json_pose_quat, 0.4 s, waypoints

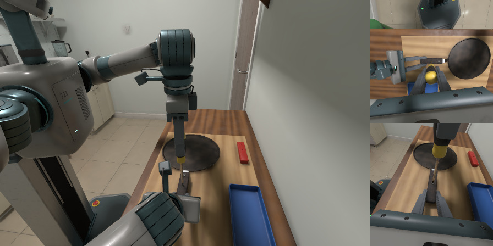R 473 -276 50, 19 68 -70, 96 -26 0, 29. L 482 -235 208, 0 0 -100, 12 99 0, 29. Base. Camera 455 -623 505, 9 87 -49, 99 -12 -2
{"right": {"position": [0.473, -0.276, 0.050], "rotation": [0.233, -0.733, -0.561, -0.305], "gripper": 0.029}, "left": {"position": [0.482, -0.235, 0.208], "rotation": [0.001, -0.058, -0.998, 0.002], "gripper": 0.029}, "base": [0.000, 0.000, 0.000]}

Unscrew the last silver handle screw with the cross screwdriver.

{"right": {"gripper": 0.000}, "left": {"position": [0.482, -0.237, 0.205], "rotation": [0.001, 0.436, -0.900, 0.001], "gripper": 0.000}}
